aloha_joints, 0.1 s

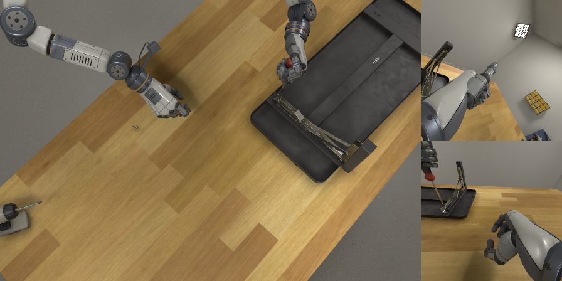R joints 79 1 -107 75 -129 24 -94, 449 224 101, -19 52 -83, 90 44 7, 9, tips 18 30 106, 18 64 108, 6 43 74, -10 40 66, -22 39 59. L joints 18 93 -54 73 47 51 134, 463 457 264, 57 -82 -2, -82 -57 -2, 0, tips 66 -95 80, 22 -36 65, 5 -33 66, -12 -32 66, -28 -38 70. Torso joints 690. Camera 956 315 1205, -33 -2 -94, 4 100 -3
[0.319, 1.618, -0.949, 1.278, 0.812, 0.891, 2.331, 0.00, 0.066, -0.095, 0.080, 0.022, -0.036, 0.065, 0.005, -0.033, 0.066, -0.012, -0.032, 0.066, -0.028, -0.038, 0.070, 1.381, 0.012, -1.861, 1.309, -2.259, 0.426, -1.643, 0.09, 0.018, 0.030, 0.106, 0.018, 0.064, 0.108, 0.006, 0.043, 0.074, -0.010, 0.040, 0.066, -0.022, 0.039, 0.059, 0.690]

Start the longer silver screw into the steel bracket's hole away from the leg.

[0.318, 1.659, -0.986, 1.374, 0.999, 0.814, 2.177, 0.00, 0.064, -0.096, 0.080, 0.022, -0.039, 0.059, 0.005, -0.037, 0.059, -0.011, -0.033, 0.062, -0.028, -0.038, 0.069, 1.381, 0.012, -1.861, 1.310, -2.259, 0.426, -1.643, 0.10, 0.018, 0.029, 0.107, 0.018, 0.064, 0.108, 0.006, 0.043, 0.073, -0.010, 0.040, 0.066, -0.021, 0.040, 0.059, 0.690]
